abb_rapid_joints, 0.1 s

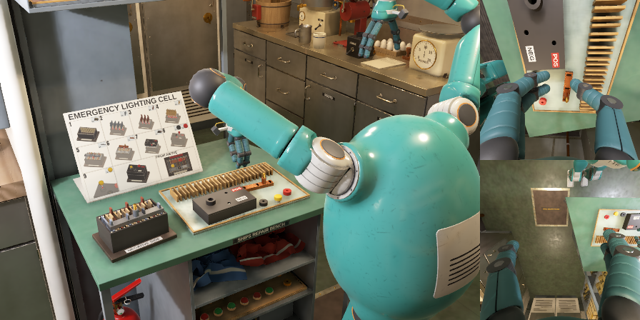R joints 155 79 -104 92 135 -114 -44, 328 -270 458, 0 0 -100, 0 100 0, 126, tips 0 -75 146, 12 74 147, -12 74 147. L joints 121 58 -112 96 -60 71 42, 468 176 140, -5 0 -100, 99 -13 -5, 31, tips 0 24 146, 12 -24 147, -12 -23 147. Torso joints 482. Base. Camera -717 938 843, 75 -49 -45, -55 -83 -1
T_ROB_R: MoveAbsJ [155.4,79.5,-103.7,91.7,135.1,-114.5,-43.9], vmax, fine, tool0;
T_ROB_R: g_MoveTo 126.1;
T_ROB_R: Set_thumb [0.0,-74.9,145.6];
T_ROB_R: Set_index [11.5,73.7,146.7];
T_ROB_R: Set_middle [-11.5,73.7,146.7];
T_ROB_L: MoveAbsJ [121.4,58.0,-112.0,96.2,-59.8,70.8,42.0], vmax, fine, tool0;
T_ROB_L: g_MoveTo 30.6;
T_ROB_L: Set_thumb [0.0,24.4,145.7];
T_ROB_L: Set_index [11.5,-23.5,146.8];
T_ROB_L: Set_middle [-11.5,-23.2,146.9];
Set_torso [482.4];
Set_base [0.0,0.0,0.0];

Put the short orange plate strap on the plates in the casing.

T_ROB_R: MoveAbsJ [155.4,79.4,-103.7,91.7,135.1,-114.4,-43.9], vmax, fine, tool0;
T_ROB_L: MoveAbsJ [120.8,50.8,-109.9,93.3,-59.6,69.6,45.6], vmax, fine, tool0;
T_ROB_L: g_MoveTo 30.9;
T_ROB_L: Set_thumb [0.0,24.2,145.7];
T_ROB_L: Set_index [11.5,-23.1,146.8];
T_ROB_L: Set_middle [-11.5,-23.4,146.8];
